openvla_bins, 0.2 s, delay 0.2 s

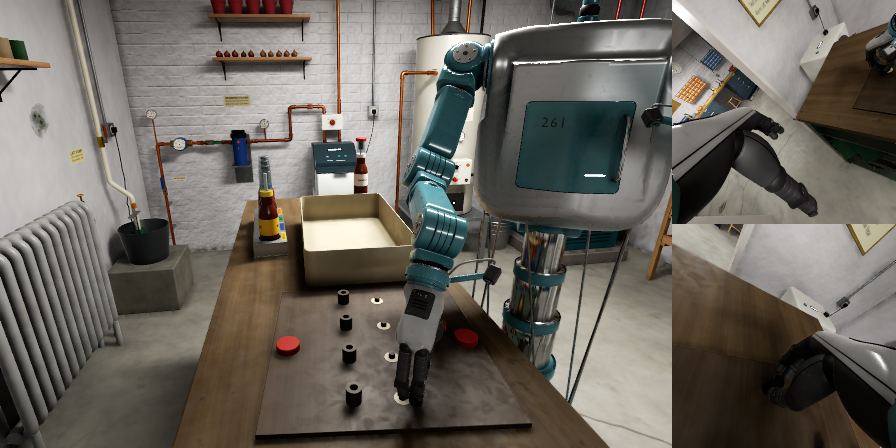R 120 230 552, 2 94 33, -51 29 -81, 22, tips 15 29 124, 24 66 125, 6 67 125. L 511 14 510, 2 94 34, 37 -32 87, 96, tips 15 12 123, 21 -106 124, 4 -106 125. Base. Camera 453, -1 -94 -34

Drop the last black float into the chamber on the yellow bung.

128 128 128 128 128 128 46 128 132 128 128 125 128 128 125 128 128 128 128 128 128 128 255 128 128 128 128 128 128 128 128 128 128 128 128
